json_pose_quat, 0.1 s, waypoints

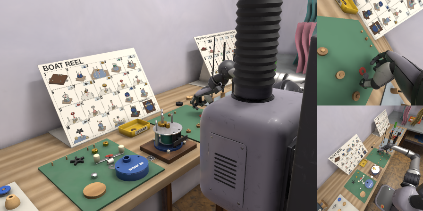R 461 -400 20, 0 0 -100, 98 18 0, 18, tips 14 19 91, 14 61 92, 6 37 63, -9 34 55. Base. Camera -158 409 429, 69 -64 -35, -69 -72 -5
{"arm": {"position": [0.461, -0.400, 0.020], "rotation": [0.001, 0.639, 0.769, -0.002], "gripper": 0.018, "thumb": [0.014, 0.019, 0.091], "index": [0.014, 0.061, 0.092], "middle": [0.006, 0.037, 0.063], "ring": [-0.009, 0.034, 0.055]}, "base": [0.000, 0.000, 0.000]}

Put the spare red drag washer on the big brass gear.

{"arm": {"position": [0.461, -0.402, 0.019], "rotation": [0.001, 0.638, 0.770, -0.001], "thumb": [0.014, 0.018, 0.091]}}
